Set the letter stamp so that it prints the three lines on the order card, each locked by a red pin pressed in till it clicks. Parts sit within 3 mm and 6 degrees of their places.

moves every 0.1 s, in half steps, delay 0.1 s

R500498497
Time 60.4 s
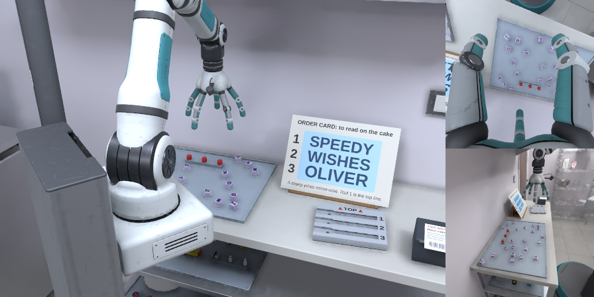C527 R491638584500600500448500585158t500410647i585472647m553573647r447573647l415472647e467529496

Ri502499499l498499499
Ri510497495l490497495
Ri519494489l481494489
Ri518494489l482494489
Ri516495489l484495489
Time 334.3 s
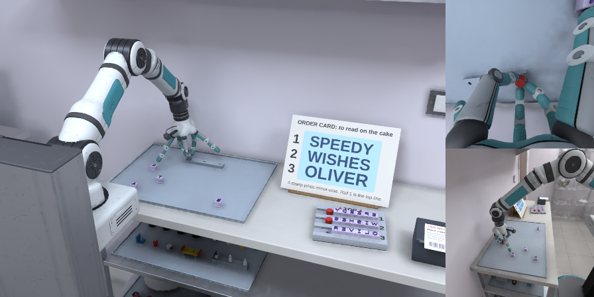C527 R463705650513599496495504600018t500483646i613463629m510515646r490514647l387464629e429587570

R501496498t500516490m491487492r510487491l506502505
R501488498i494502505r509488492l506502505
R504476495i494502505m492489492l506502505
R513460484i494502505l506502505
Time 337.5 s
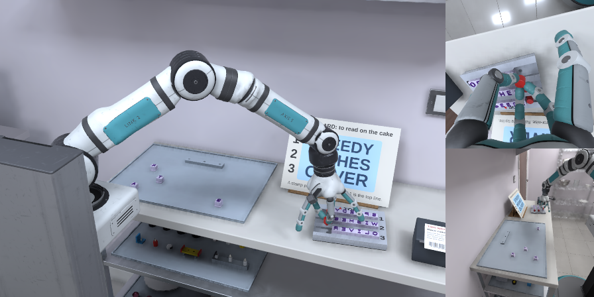C527 R573699531513599497495504600014t500485645i590470645m509513645r491512645l410471645e479583514

R500510497
R498506499
R496506499
R496504499
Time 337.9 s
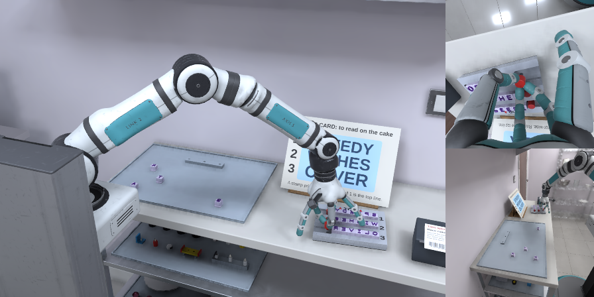C527 R573702531513599496495504600014t500485645i590470645m509513645r491512645l410471645e481585513

R497502500
hold
R498500499
hold
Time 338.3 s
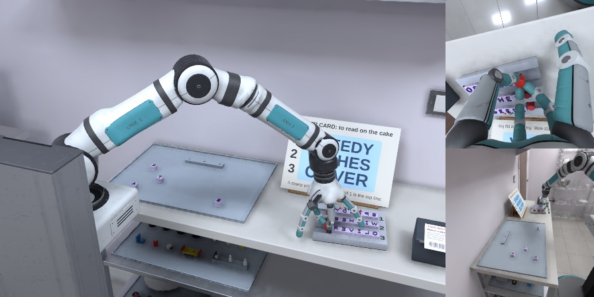C527 R573703531513599496495504600014t500485645i590471645m509513645r491512645l410471645e481585514

hold
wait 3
R494496501
hold
hold
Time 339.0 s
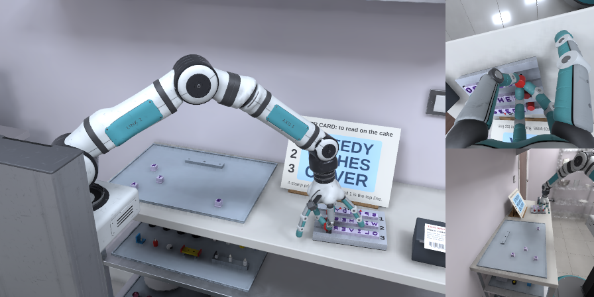C527 R573703531513599497495504600014t500485645i590471645m509513645r491512645l410471645e481585514

R496498499
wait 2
R500498497502500501500
R502500494503500503500
R502504494
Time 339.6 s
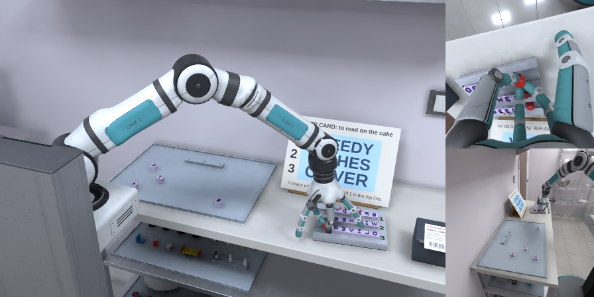C527 R573703531513599497495504600014t500485645i590470645m509513645r491512645l410471645e481585514

R500504497
R499502502
R500500503
R499502502
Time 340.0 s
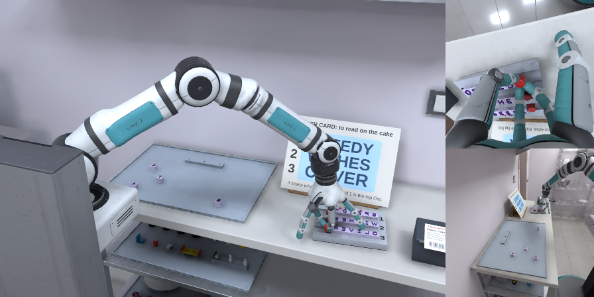C527 R573704530512599498495503600014t500485645i590470645m509513645r491512645l410471645e482587513

R497504500
R496506499
R495508496
R495508496
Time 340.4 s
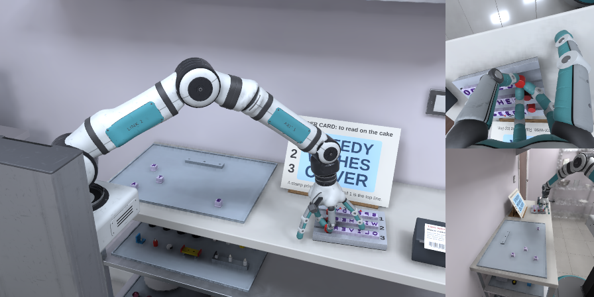C527 R574705531512599498495503600014t500485645i590470645m509513645r491512645l410471645e482587513

hold
R496508499
hold
hold
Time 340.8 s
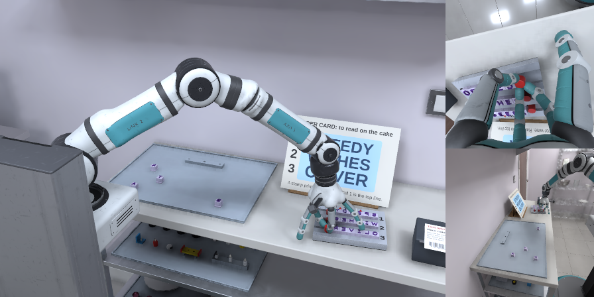C527 R574705531513599498495503600014t500485645i590470645m509513645r491512645l410471645e482587513

hold
R497502497
R497500497t500511494m494492495r507491494
Rt500504498m498497498r502497498
Rt500499500m500500499r499500500
Rm500501500
